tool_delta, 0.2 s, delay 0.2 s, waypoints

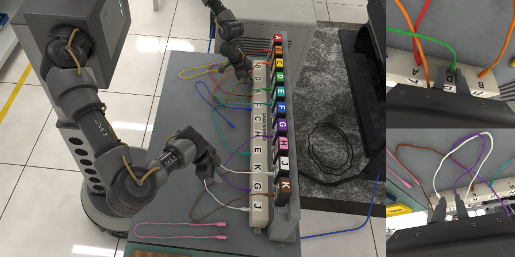R 96 1041 561, 50 86 -6, 11 0 99, 22. L 267 1128 1101, 49 87 -5, 11 0 99, 22. Base. Camera 1178, 0 81 59, 100 -1 0

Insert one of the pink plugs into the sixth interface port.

R509449507499500500500 L506497450500501500500 B500500500
